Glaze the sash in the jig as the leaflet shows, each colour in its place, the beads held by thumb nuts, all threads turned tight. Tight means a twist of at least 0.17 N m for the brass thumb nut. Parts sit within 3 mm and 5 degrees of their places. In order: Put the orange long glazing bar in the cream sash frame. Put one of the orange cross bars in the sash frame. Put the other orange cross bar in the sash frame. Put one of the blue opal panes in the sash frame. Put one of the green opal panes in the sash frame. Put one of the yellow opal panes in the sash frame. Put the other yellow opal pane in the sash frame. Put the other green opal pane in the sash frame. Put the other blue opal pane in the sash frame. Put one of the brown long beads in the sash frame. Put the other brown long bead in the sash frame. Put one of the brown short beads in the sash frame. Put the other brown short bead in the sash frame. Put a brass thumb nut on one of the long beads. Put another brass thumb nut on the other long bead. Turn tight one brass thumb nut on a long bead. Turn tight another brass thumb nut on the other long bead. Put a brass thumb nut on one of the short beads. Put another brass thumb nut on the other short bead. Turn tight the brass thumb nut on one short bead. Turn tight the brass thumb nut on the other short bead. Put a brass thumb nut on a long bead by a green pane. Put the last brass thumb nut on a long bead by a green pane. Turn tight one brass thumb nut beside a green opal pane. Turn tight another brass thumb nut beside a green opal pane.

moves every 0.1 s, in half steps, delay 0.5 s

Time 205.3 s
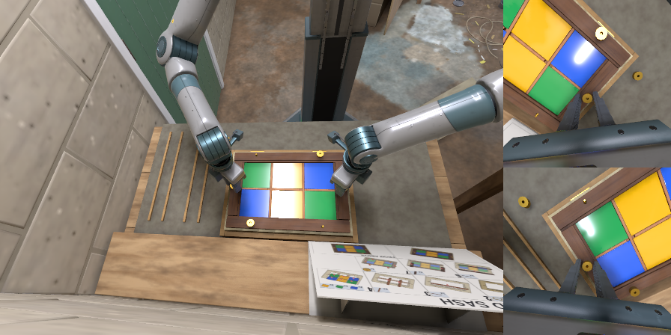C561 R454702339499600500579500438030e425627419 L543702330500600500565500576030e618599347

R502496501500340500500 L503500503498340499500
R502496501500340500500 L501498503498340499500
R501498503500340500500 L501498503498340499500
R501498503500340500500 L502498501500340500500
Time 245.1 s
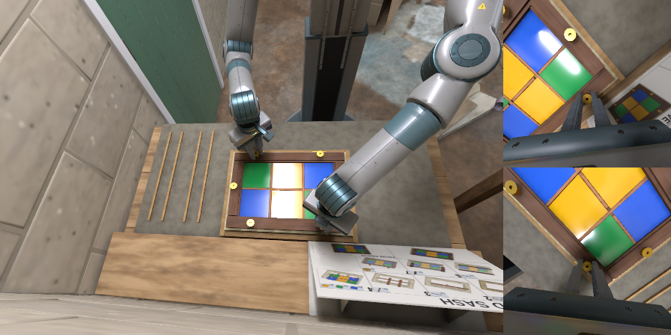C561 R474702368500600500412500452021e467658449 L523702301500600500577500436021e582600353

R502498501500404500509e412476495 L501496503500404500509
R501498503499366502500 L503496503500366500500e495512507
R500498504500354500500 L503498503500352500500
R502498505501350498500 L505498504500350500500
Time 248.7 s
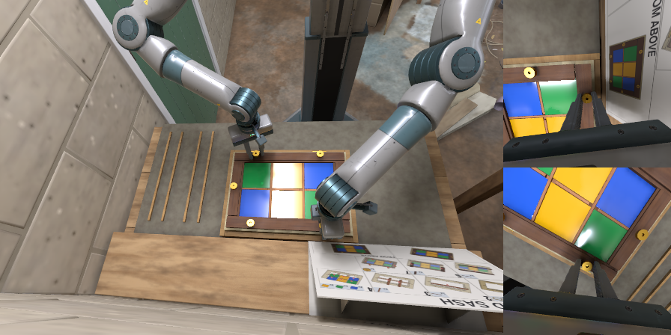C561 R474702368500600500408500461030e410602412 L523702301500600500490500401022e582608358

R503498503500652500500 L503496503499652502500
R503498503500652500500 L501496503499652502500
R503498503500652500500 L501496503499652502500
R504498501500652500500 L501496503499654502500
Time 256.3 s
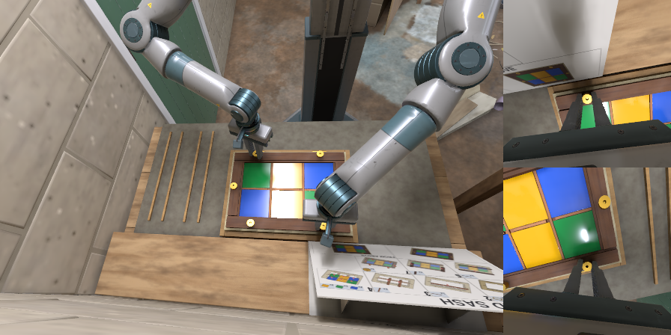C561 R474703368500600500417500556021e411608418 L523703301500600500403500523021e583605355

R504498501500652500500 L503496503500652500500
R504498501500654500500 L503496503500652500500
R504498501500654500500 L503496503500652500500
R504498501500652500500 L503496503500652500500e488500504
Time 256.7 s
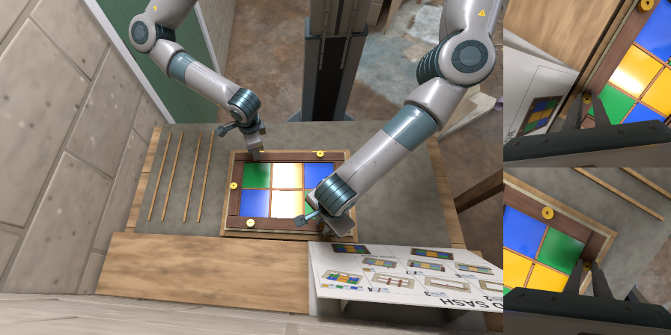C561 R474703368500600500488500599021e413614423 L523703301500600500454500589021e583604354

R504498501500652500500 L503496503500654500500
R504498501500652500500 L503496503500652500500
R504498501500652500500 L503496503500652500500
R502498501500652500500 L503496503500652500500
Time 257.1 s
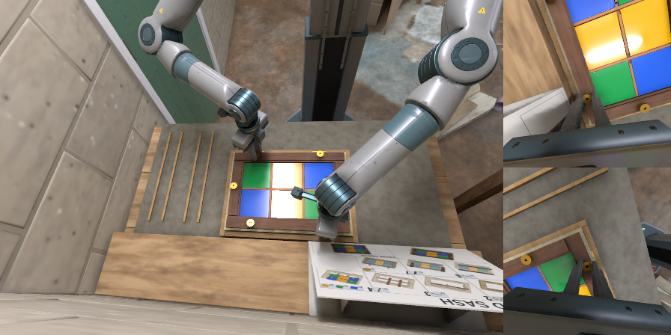C561 R474703368500600500567500574021e415620428 L523703301500600500537500593021e583602354

R502498501500652500500 L503496503500654500500
R502498501500654500500 L503496503500632500500
R502498501500656500500 L501496503500586500500
R502498501500658500500 L501496503500542500500
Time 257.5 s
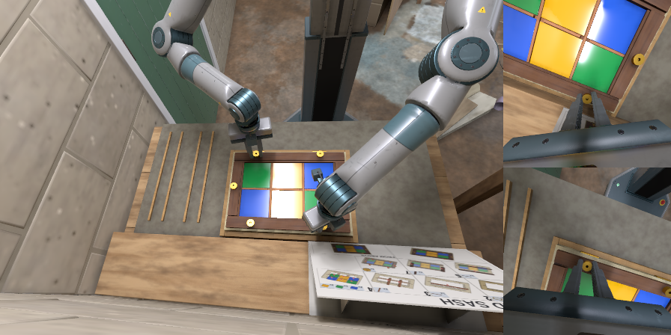C561 R474703368500600500600500498021e421628434 L523703301500600500594500533021e583602354

R502498501500660500500e595564532
R502496501500660500500
R502496501500660500500
R502496501500660500500e626558518
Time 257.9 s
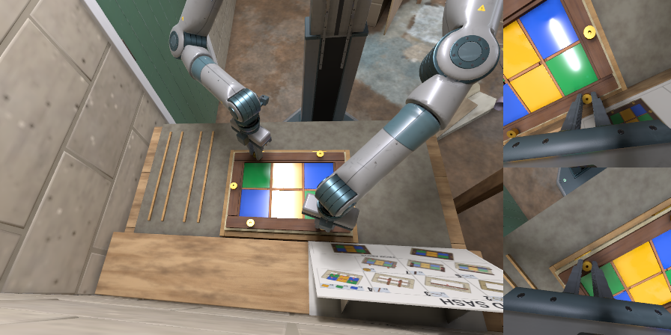C561 R474703368500600500564500423021e430638441 L523703301500600500588500452021e582601353

R502496501500660500500
R502496501500638500500e618540504
R504496501500590500500
R504496501500544500500
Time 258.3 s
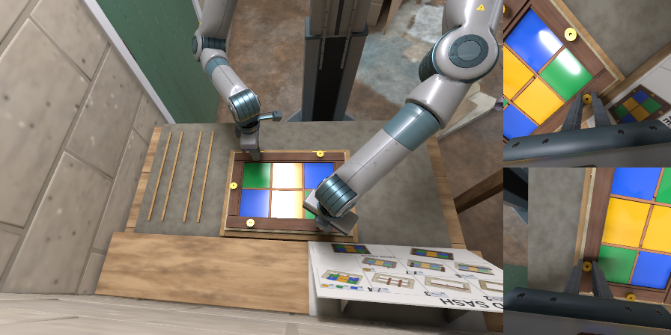C561 R474703368500600500481500402021e444648447 L523703301500600500578500437021e582601353

hold
hold
hold
R502496501500462500510 L501496503500454500510
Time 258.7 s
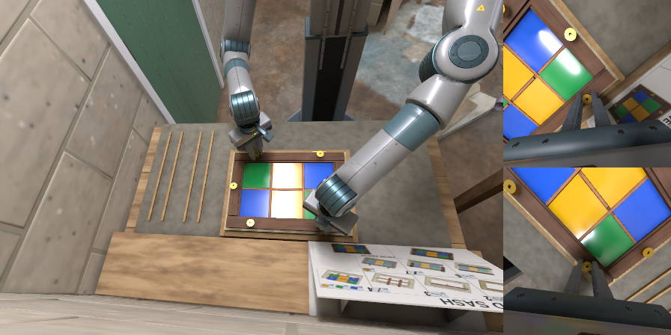C561 R474703368500600500412500452021e465657450 L523703301500600500578500437021e582601353

R502496501500422500509e429478490 L501496503500408500509
R502496501499388502500 L503496503500370500500
R501498503500378500500 L503498503500356500500
R501500503500374500500e394456479 L503498503500352500500
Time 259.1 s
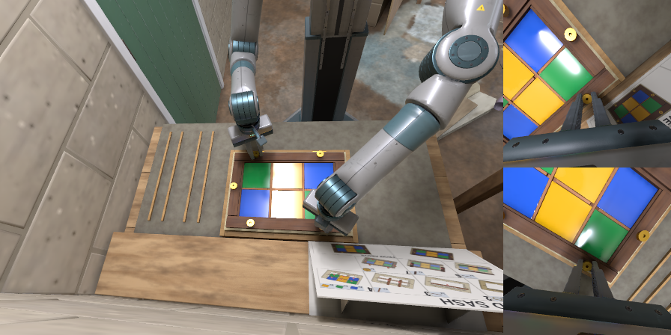C561 R474703368500600500405500469021e470658450 L523703301500600500578500437021e582601353

R501498503501374498500 L505498504500350500500
R501498503501372498500 L505498504500350500500
R502498505501386498500 L503496503500350500500
R501498503501456498500 L503496503500352500500
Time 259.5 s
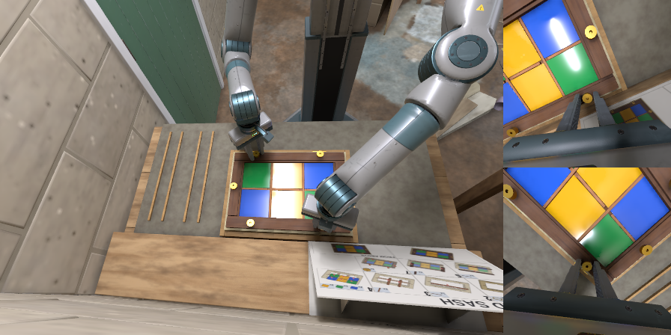C561 R474703368500600500420500441030e461656449 L523702301500600500596500471031e582601354

R503498503501536498470e522512504 L503496503500352500500
R504498501500600500500 L503498503500352500500
R504498501500620500500 L503496503500350500500
R504498501500594500500 L504496501500350500500e490512509
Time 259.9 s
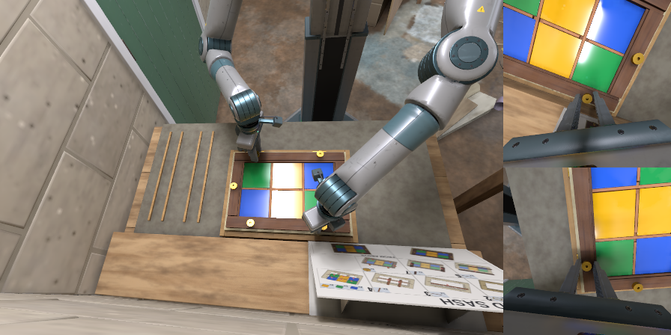C561 R474703368499600500478500403030e445649447 L523703301500600500586500551030e582602354

R501498503500556500500 L503496503500350500500
L501498503500352500500
L501498503498352499500
L501498503498352499500
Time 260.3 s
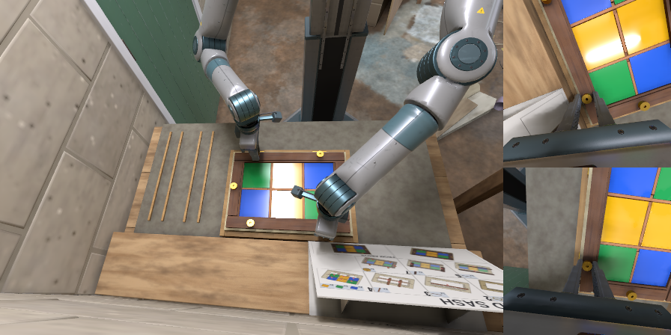C561 R474703368500600500480500402023e444648446 L523703302500600500520500598030e583603354

L503496503498350499500
L503496503500350500500
L503496503500350500500
L503498503500352500500
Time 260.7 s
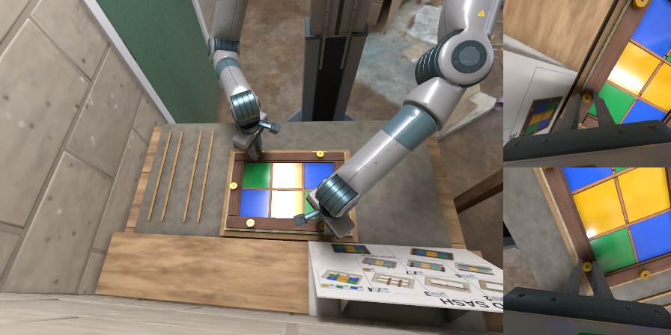C561 R474703368500600500444500417022e453653448 L523702301500600501440499580030e582604355

L502498505500352500500
L503498503500352500500
L503496503500366500500
L503496503500446500500
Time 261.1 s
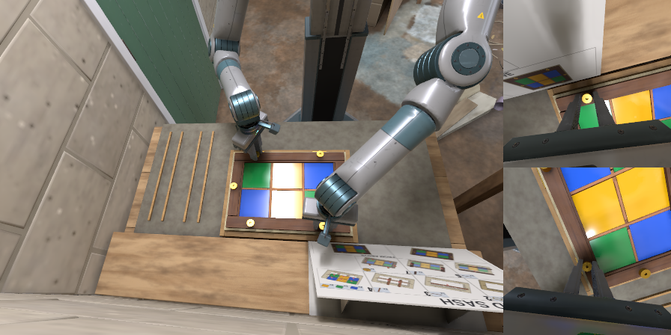C561 R474703368501600500443500418021e454653449 L523702301500600500400500509030e583606356

L500496504500536500470
L503498503500610500500
L501496503500642500500
L503496503500654500500
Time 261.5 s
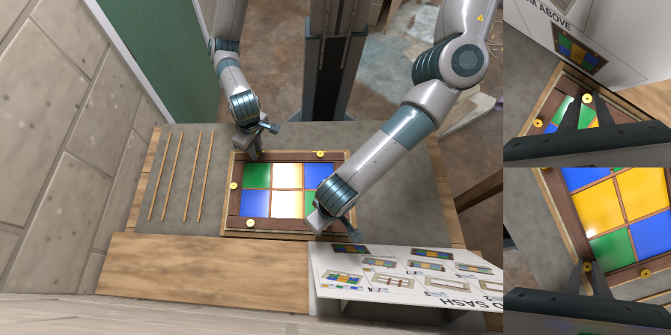C561 R474703368501600500443500418021e454653449 L523703301500600500426500433030e582607357

L503496503500654500500
L503496503499656502500
L501496503499656502500
L501496503499654502500
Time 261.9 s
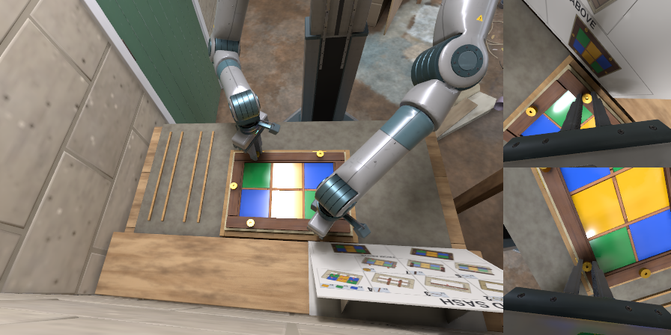C561 R474703368501600500443500418021e454653449 L523703301500600500429500429022e582607357

L501496503499652502500
L501496503499650502500
L501496503499648502500
L501496503499648502500
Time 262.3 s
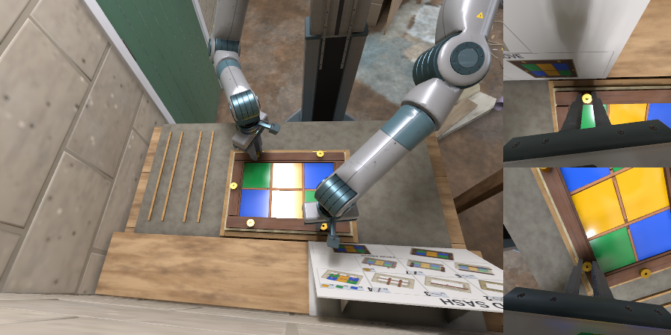C561 R474703368501600500442500418021e454653449 L523703301500600500400500507022e582605356

L501496503500648500500
L501496503500648500500
L500496504500648500500
L500496504500648500500
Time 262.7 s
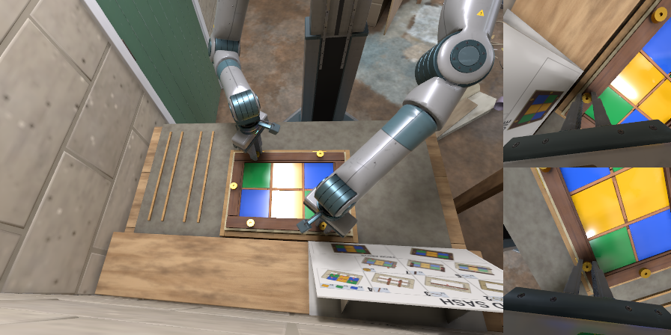C561 R474703368501600500442500418021e454653449 L523703301500600500440500580021e582604355

L500496504500650500500
L500496504500650500500
L503496503500650500500
L503496503500630500500
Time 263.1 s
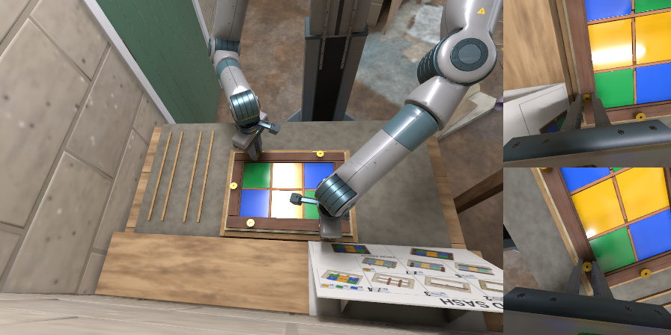C561 R474703368501600500442500418021e454653449 L523703301500600500519500598021e582603354

L504496501500588500500
hold
hold
hold
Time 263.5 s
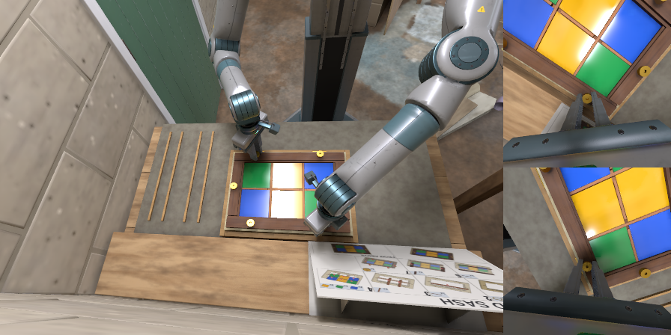C561 R474703368501600500442500418021e454653449 L523703301500600500585500553022e582602354

hold
R501498503499544502500e532512499 L501496503500544500500
R501498503499582502500 L503496503500582500500
R501498503499582502500 L503496503500580500500
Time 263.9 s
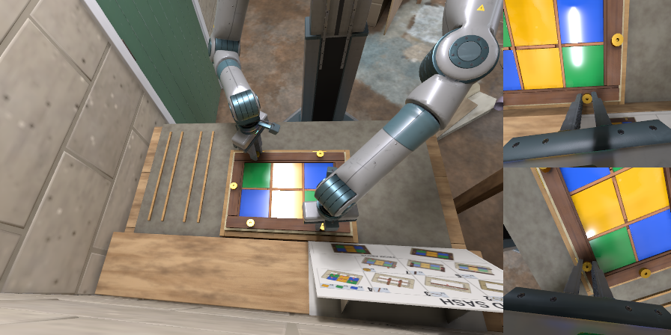C561 R474703368501600500442500418021e454653449 L523703301500600500600500499023e582601353

R501498503500554500500 L503496503499550502500
hold
hold
hold
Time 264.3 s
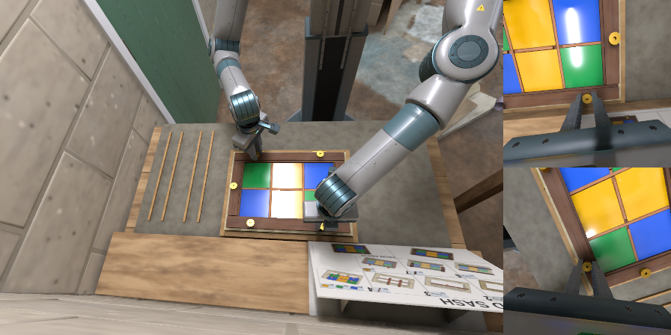C561 R474703368501600500439500420021e454653449 L523703301500600500600500493022e582601353

hold
R501498503500502500510 L501496503500502500510
R501498503500502500508 L501496503500502500508
hold
